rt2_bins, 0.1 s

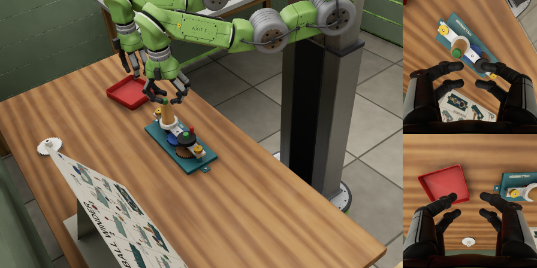R 483 -242 1000, 0 0 -100, -1 100 0, 41, tips 18 -31 147, 18 27 147, -18 27 147, -18 -27 147. L 494 -3 1022, -1 1 -100, -68 73 2, 27, tips 18 25 131, 18 -18 130, -18 -18 130, -18 18 130. Base. Camera 910 925 1780, -36 -65 -67, -83 55 -10

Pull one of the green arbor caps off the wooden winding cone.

0 128 128 128 128 128 128 173 128 128 128 128 128 128 128 128 128 128 128 128 130 121 127 127 128 92 215 128 127 128 128 128 128 128 128 128 128 128 128 128 128 128
